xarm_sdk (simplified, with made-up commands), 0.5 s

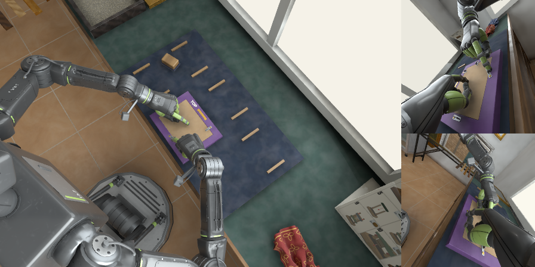R 419 -145 37, 4 13 -99, 29 95 14, 0, tips 33 78 94, 34 107 122, 5 40 64, -10 37 59, -22 38 55. L 495 -21 23, 17 -29 -94, -33 89 -33, 0, tips 33 -78 94, 28 -109 121, 5 -40 64, -10 -38 58, -22 -38 54. Base. Camera 259 -359 1042, 23 20 -95, 64 -77 -1
right.set_servo_cartesian([418.7, -145.2, 37.3, 171.9, 0.0, 162.9])
right.set_gripper_position(0)
right.move_thumb(32.7, 78.0, 94.5)
right.move_index(33.7, 107.5, 122.4)
right.move_middle(5.5, 40.4, 64.3)
right.move_ring(-9.6, 37.5, 58.8)
right.move_little(-22.0, 37.7, 54.6)
left.set_servo_cartesian([494.8, -21.2, 22.7, -160.8, 3.2, -158.7])
left.set_gripper_position(0)
left.move_thumb(32.9, -78.0, 94.2)
left.move_index(28.4, -109.4, 121.4)
left.move_middle(5.3, -40.1, 63.6)
left.move_ring(-9.9, -38.0, 58.4)
left.move_little(-21.8, -37.7, 54.5)
base.move(0.0, 0.0, 0.0)

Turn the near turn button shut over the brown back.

right.set_servo_cartesian([456.2, -136.8, 37.1, 172.0, 0.1, 184.0])
right.move_thumb(33.3, 78.7, 94.5)
right.move_index(25.6, 111.6, 120.5)
right.move_middle(5.5, 40.4, 64.2)
right.move_ring(-9.7, 37.8, 59.1)
right.move_little(-21.7, 37.7, 55.1)
left.set_servo_cartesian([493.8, -17.7, 12.2, -163.0, 3.2, -159.0])
left.move_thumb(33.1, -78.4, 94.6)
left.move_index(27.9, -94.6, 125.9)
left.move_middle(5.3, -40.2, 63.5)
left.move_ring(-10.0, -38.1, 58.3)
left.move_little(-21.8, -37.3, 55.1)
base.move(0.0, 0.1, 0.0)
